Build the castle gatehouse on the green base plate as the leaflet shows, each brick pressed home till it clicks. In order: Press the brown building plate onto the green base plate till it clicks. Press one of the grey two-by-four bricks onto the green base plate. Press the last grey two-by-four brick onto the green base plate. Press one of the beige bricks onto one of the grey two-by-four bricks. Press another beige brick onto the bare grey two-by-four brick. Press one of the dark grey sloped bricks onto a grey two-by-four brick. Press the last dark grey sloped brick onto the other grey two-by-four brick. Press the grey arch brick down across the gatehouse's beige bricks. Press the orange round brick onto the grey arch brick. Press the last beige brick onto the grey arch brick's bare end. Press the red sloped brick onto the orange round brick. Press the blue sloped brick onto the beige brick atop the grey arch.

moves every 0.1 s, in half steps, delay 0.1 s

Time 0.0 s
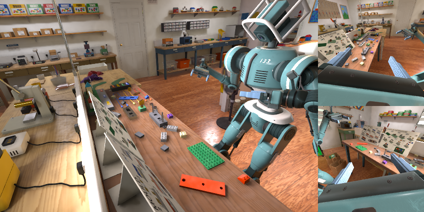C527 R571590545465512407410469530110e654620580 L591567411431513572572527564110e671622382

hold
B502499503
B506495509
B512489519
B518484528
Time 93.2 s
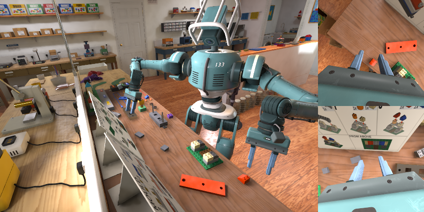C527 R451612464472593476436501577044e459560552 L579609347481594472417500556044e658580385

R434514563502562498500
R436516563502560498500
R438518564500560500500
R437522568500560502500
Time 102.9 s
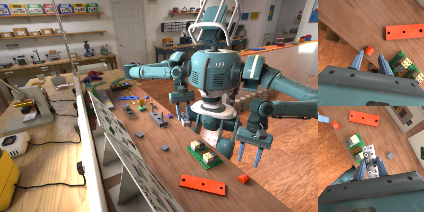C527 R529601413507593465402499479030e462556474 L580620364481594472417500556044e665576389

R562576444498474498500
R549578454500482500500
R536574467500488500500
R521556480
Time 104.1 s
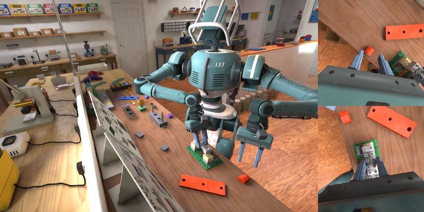C527 R546626398516593467409500458030e476570459 L580620364481594472417500556044e665576389

R499508504
R499510504500498502500
R500510502
R500508500
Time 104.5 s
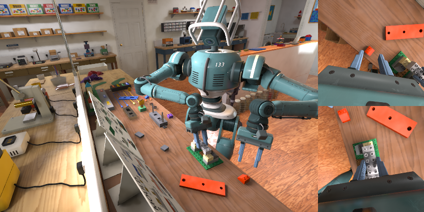C527 R546628398514593467410498457030e476571459 L580620364481594472417500556044e665576389

R502510500
R500516500
R500526498
R500534498
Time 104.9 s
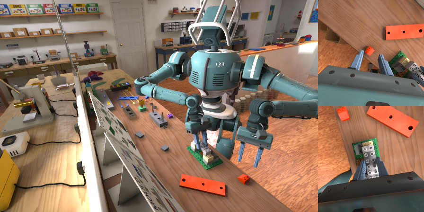C527 R546629398514593467410499456031e476571459 L580620365481594471417500556044e665576389

R501542496
R501544496
R500542498
R500528500
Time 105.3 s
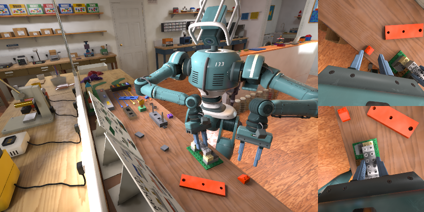C527 R546629398515593466410498456031e476572459 L580620365481594471417500556044e665576389

R500514500e503496497
R500508502502502502500
R500506502
hold
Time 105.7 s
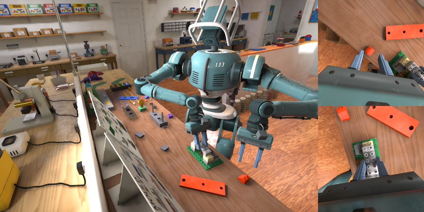C527 R546629398514593467410498457030e476571458 L580620364481594472417500556044e665576389

hold
R500502500
R500498500498500500500
R498498500494500499500
R498502500490500498500
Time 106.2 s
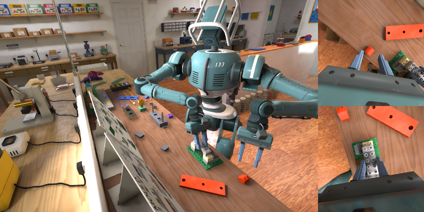C527 R546629398514593466410498457030e476571459 L580620364481594472417500556044e665576389

R500512500
R502522498
R503528497
R501536496
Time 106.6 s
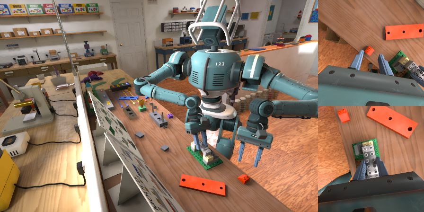C527 R546630398515591462410497457030e475572460 L580620365481594471417500556044e665576389

hold
R500534498
R500520500502502502500
R500506502
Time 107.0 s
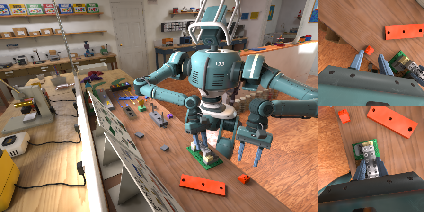C527 R546630398516591462410497457030e475572460 L580620365481594471417500556044e665576389

R500502502
hold
hold
hold
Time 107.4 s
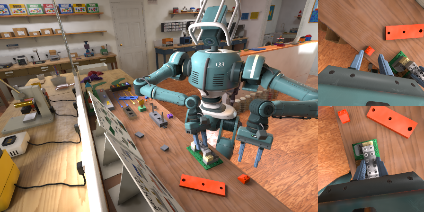C527 R546630398515591462409497458030e474572460 L580620364481594472417500556044e665576389

R500502500502500502510
R500502500502500502506
hold
R500500500
R500496500
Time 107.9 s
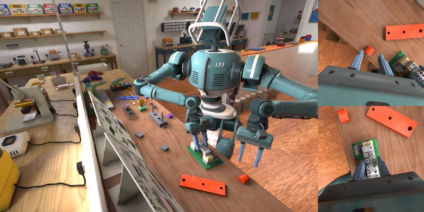C527 R546630398515591462409497458036e475572460 L580620364481594472417500556044e665576389

R500482500
R500460502498500500500
R488434509498504500500
R471414520498510498507
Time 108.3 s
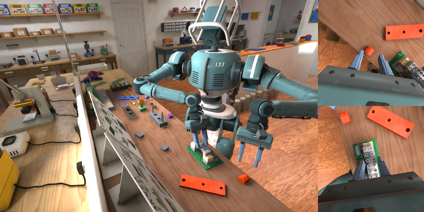C527 R546626399514591462410497458036e474570460 L580620364481594472417500556044e665576389

R454408533500518498500
R439414544500528500500e459446544 Le500502500
R427424551500536500500e456446558
R422436556502540500500e454458566
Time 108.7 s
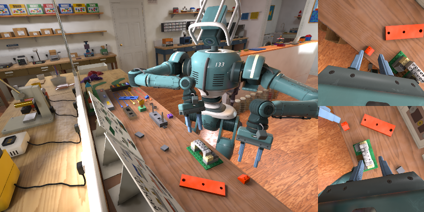C527 R536607405510591459404497471043e467560467 L580620364481594472417500556044e665576389

R414446561502546498500
R410456564502550498500
R407466565502552500500
R405470565502552500500
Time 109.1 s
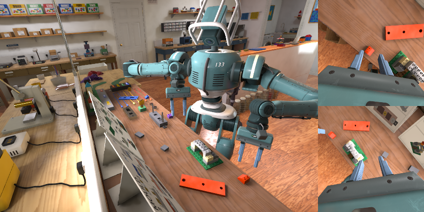C527 R518594418497591458400498504043e457552483 L580620364481594472417500556044e665576389

R404476569502554500500
R403482568502556498500e479490592
R401486568500556498500e484494597
R403492568500556500500
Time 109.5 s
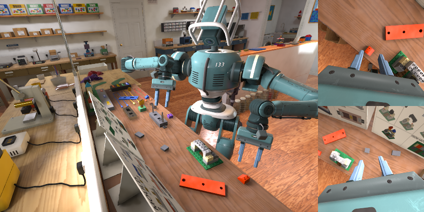C527 R497588432481591463409498543043e452550502 L580620364481594472417500556044e665577389

R402496570502556500500
R400498570502556500500
R403502568502556500500
R403506568500556500500
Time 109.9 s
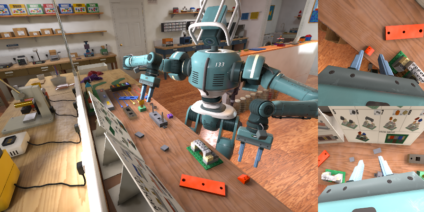C527 R476587447469591474434499576043e450552522 L580620364481594472417500556044e665576389

R403510568500554500500
R403514568500552500500
R403518568500554500500
R405520567500554500500
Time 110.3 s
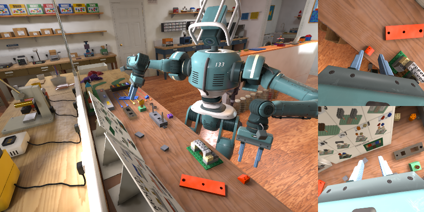C527 R455589462461591488470500596043e453556539 L580620364481594472417500556044e665576389

R407524565500550500500
R407528565500550500500
R407532565500548500500
R408536563500548500500
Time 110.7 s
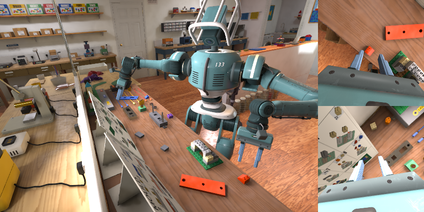C527 R434594477460592504510500600043e457558549 L580620364481594472417500556044e665576389

R410542564500546500500
R413548560500544500500
R417556559500540502500
R420562556500536502500
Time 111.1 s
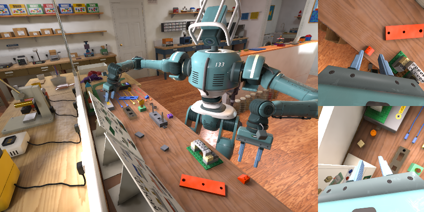C527 R414603491465592517544500590043e459559552 L580620364481594472417500556044e665576389

R423570552500532500500
R428576545500528500500
R443576536500518502500
R457572527500510502500e492504482 Le500502500
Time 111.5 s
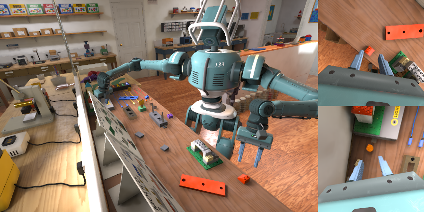C527 R395621504471592526567500574043e457562548 L580620364481594472417500556044e665576389

R472554516500506502500
R482534506
R496520501
hold
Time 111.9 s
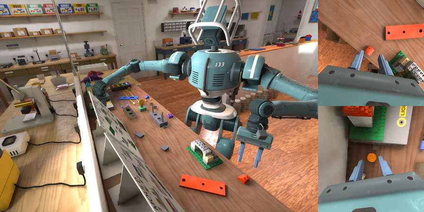C527 R390630507471592528570500572043e456562546 L580620364481594472417500556044e665577389

hold
hold
hold
R497514503
R494528509500500498500
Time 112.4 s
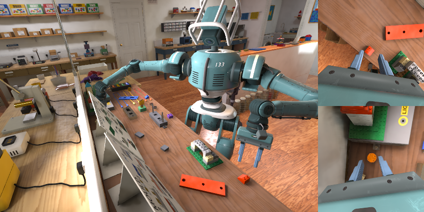C527 R390631507471592527569501572043e456563546 L580620364481594472417500556044e665577389

R494534509
R494534507
R495528505
R497518503
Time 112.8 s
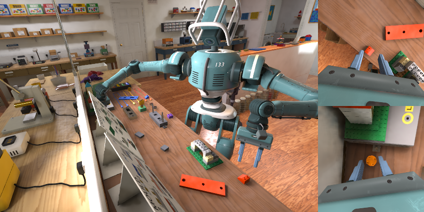C527 R389638509472592528570500572043e455564544 L580620364481594472417500556044e665577389

R500508502
hold
hold
R500500500500500500460
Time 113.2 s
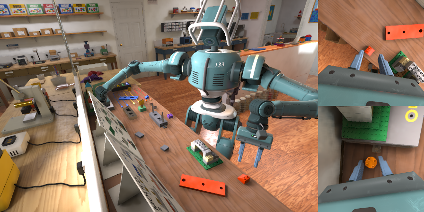C527 R388640509472592528569500572043e455564544 L580620364481594472417500556044e665577389

R500500500500500500460
R500500500500500500460
hold
hold
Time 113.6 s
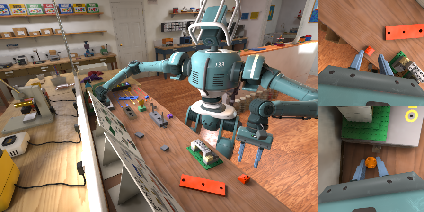C527 R388640509472592528569500572031e455564544 L580620364481594472417500556044e665577389

hold
R500496500
R500482498
R505462495
R520434486500492500500
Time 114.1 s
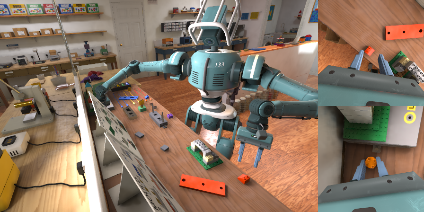C527 R389636509472592528569500572031e455564545 L580620364481594472417500556044e665577389

R535414473500484500500
R556412459500472500500
R571420448500462500500
R581434440500452498500
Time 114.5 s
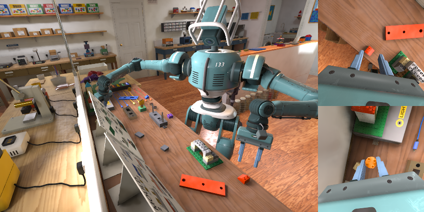C527 R398620502467592522557501582031e458561551 L580620364481594472417500556044e665577389

R589448434500446498500
R594460431500442500500
R596470428500438500500
R596478428500438498500
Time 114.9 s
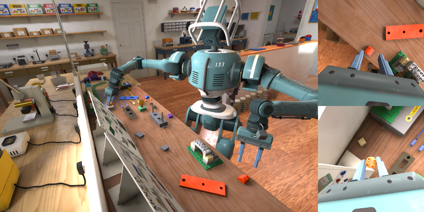C527 R418609488460592507519500598031e461560556 L580620364481594472417500556044e665577389

R596484428500438498500
R597490426500436498500
R596494428498436498500
R596496428498436498500
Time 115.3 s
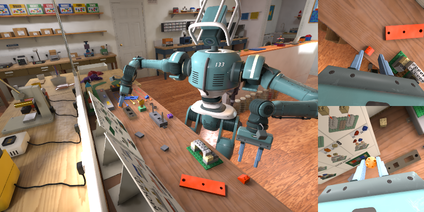C527 R439605472462592489472500596031e460560555 L580620364481594472417500556044e665577389

R596498428500438500500e480496461 Le500502500
R596500428500438500500e478492452
R594500429498438500500
R596504430498438498500
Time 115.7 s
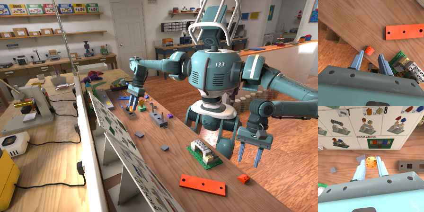C527 R460605457471592473431500572031e456559546 L580620364481594472417500556044e665577389

R596506428500438498500
R597508426500438500500
R596510428498438500500e485496414 Le498500500
R598510428498438500500
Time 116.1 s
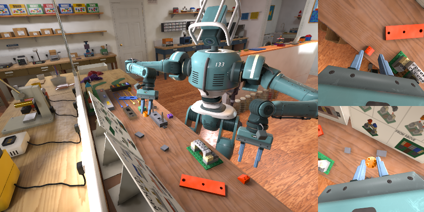C527 R481606441487592463405500532031e451559530 L580620364481594472417500556044e665577389

R596510428498438500500
R597514426498438498500
R599514426498440498500
R598514428498442500500e520504392
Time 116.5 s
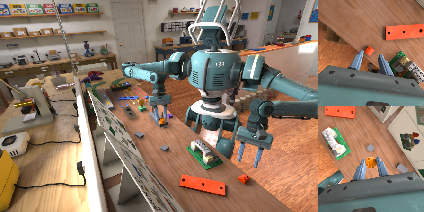C527 R503609425506592461401500485031e450559508 L580620364481594472417500556044e665577389

R596516428498442500500
R596518428498444500500
R596518428498446500500
R596518428498450500500
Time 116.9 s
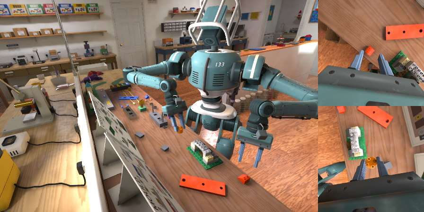C527 R525613410522592467417500445031e457562484 L580620364481594472417500556044e665577389

R592520429498454500500
R580518438500464500500
R567516450500474500500
R545514465498486500500
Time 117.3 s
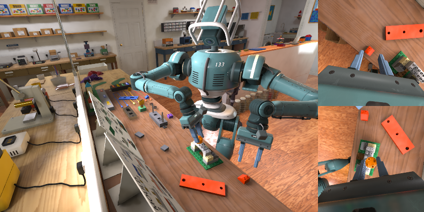C527 R544617396531592476439500421031e471566463 L580620364481594472417500556044e665577389

R521512480498494500500
R508508492
R505504495
hold
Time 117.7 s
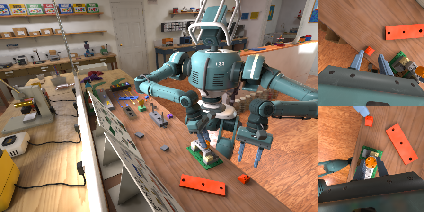C527 R549619392533592477443500418031e477568457 L580620364481594472417500556044e665577389

hold
hold
hold
R500506500502500502500
R500512500
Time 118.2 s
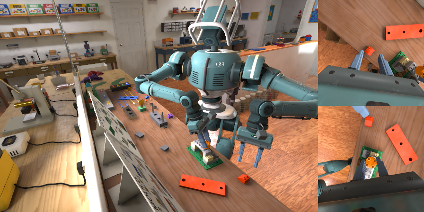C527 R549620392533592477443500418031e477568457 L580620364481594472417500556044e665577389

R500514500502498502500
R500514500502498502500
R502512500
R502510500
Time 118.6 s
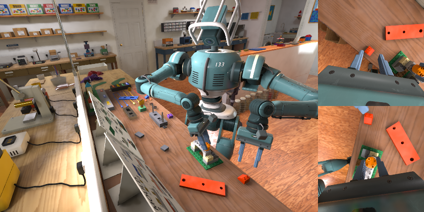C527 R549622392531593478443500418031e478569456 L580620364481594472417500556044e665577389

R500508500
R500510500
R502516500
R502524498
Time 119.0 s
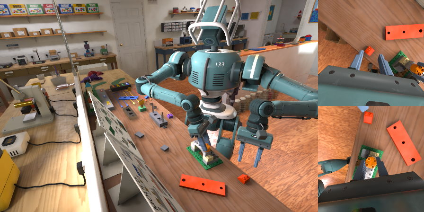C527 R549624392531592478443500418031e478569456 L580620365481594472417500556044e665577389

R502532498
R502536498 L500502498
R502538498
R502536498
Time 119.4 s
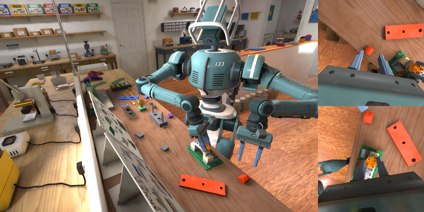C527 R550625392532592477443499418031e478570456 L580620365481594471417500556044e665577389

R500522500
R500508502
R500504502
hold
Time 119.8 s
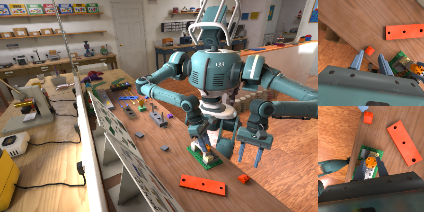C527 R550625391532592478443500418031e478570457 L580621364481594472417500556044e665577389

hold
hold
R500504502502500502510
R500504502502500502505
hold
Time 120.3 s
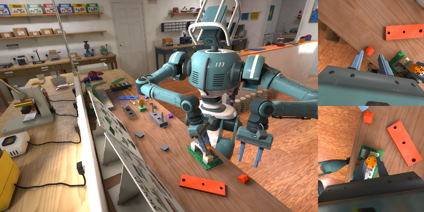C527 R550625392531592478443499418031e478570457 L580620364481594472417500556044e665577389

hold
R500496500e500490498 L500502500
R500480498500500498500 L500508500500490500500
R497466503498500498500 L500514500500478500500
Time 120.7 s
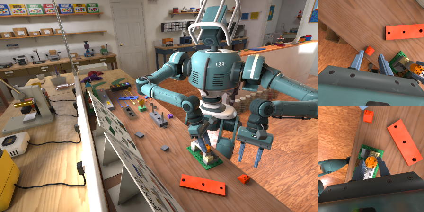C527 R549624392531593478443499418036e478568456 L580621364481594471416500555044e664577389

R485468529498502500500 L498518500500460498500
R470476559500506500508 L498520500500446498500
R447482580500510500500 L500518500500440498500
R427482588500514500500 L500518500500436498500
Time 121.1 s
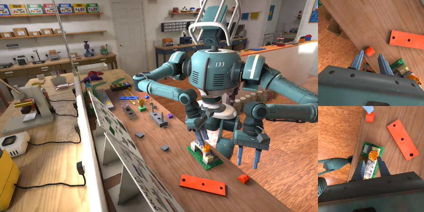C527 R546619398531592477442499419040e473566461 L579624364490594468405500531044e660581387

R416484590500516500500 L500518500500436498500
R413488587502516500500 L500516500500438498500e459520489
R409490584502516500500 L500514500500440498500e461516489
R407490584502516500500 L498512500500444500500e465508490
